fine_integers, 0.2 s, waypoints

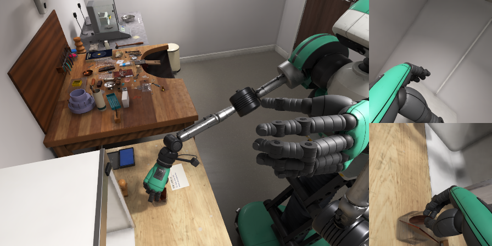R 680 -38 63, 27 -9 -96, 51 86 7, 0, tips 14 43 123, 24 56 124, 6 59 125, -10 43 56, -22 42 51. L 499 266 659, 86 -50 -11, -50 -81 -31, 96, tips 15 12 123, 21 -106 124, 4 -106 125, -13 -107 122, -28 -104 102. Camera 645 467 854, -13 -74 -66, -97 22 -5
68015,-3816,6318,7724,27433,-165,0,1417,4289,12307,2352,5619,12438,631,5916,12454,-980,4268,5622,-2216,4221,5110,49888,26611,65944,20443,-9158,20009,9600,1505,1198,12309,2112,-10565,12424,398,-10619,12530,-1256,-10690,12154,-2814,-10438,10221

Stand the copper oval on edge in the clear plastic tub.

68241,-3465,6878,7721,27428,-160,536,1417,3989,12307,2452,6019,12438,631,6216,12454,-991,4289,5673,-2186,4228,5107,49883,26612,65952,20442,-9158,20011,9600,1503,1195,12310,2112,-10562,12425,398,-10616,12531,-1257,-10692,12153,-2814,-10437,10222
